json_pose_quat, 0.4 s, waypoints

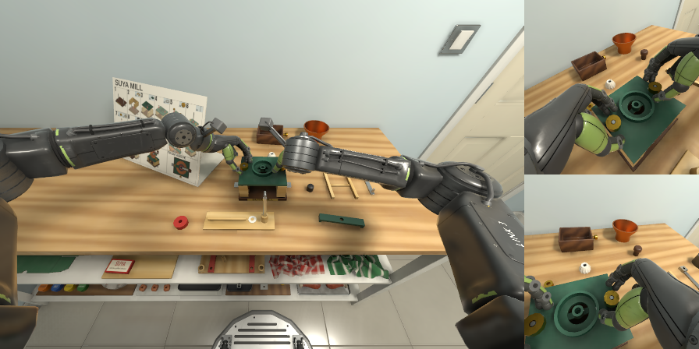R 535 -58 99, 30 37 -88, 78 -62 1, 40, tips 15 19 124, 24 74 125, 7 75 125, -10 41 66, -21 39 59. L 533 61 98, -18 -43 -88, -93 37 1, 42, tips 15 -19 124, 24 -75 125, 6 -78 126, -10 -41 66, -21 -40 59. Base. Head 0 46. Camera 104 1 499, 70 0 -72, 0 -100 0
{"right": {"position": [0.535, -0.058, 0.099], "rotation": [0.104, -0.873, -0.422, -0.222], "gripper": 0.040, "thumb": [0.015, 0.019, 0.124], "index": [0.024, 0.074, 0.125], "middle": [0.007, 0.075, 0.125], "ring": [-0.010, 0.041, 0.066], "little": [-0.021, 0.039, 0.059]}, "left": {"position": [0.533, 0.061, 0.098], "rotation": [0.202, 0.546, -0.802, 0.133], "gripper": 0.042, "thumb": [0.015, -0.019, 0.124], "index": [0.024, -0.075, 0.125], "middle": [0.006, -0.078, 0.126], "ring": [-0.010, -0.041, 0.066], "little": [-0.021, -0.040, 0.059]}, "base": [0.000, 0.000, 0.000], "head": [0.001, 0.798]}

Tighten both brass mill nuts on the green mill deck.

{"right": {"position": [0.533, -0.062, 0.104], "rotation": [0.104, -0.875, -0.419, -0.220], "thumb": [0.015, 0.020, 0.124], "index": [0.024, 0.075, 0.125], "ring": [-0.010, 0.041, 0.065], "little": [-0.022, 0.040, 0.059]}, "left": {"position": [0.533, 0.060, 0.096], "rotation": [0.201, 0.556, -0.795, 0.136], "thumb": [0.015, -0.020, 0.124], "middle": [0.006, -0.079, 0.127], "little": [-0.022, -0.040, 0.058]}, "head": [0.002, 0.798]}
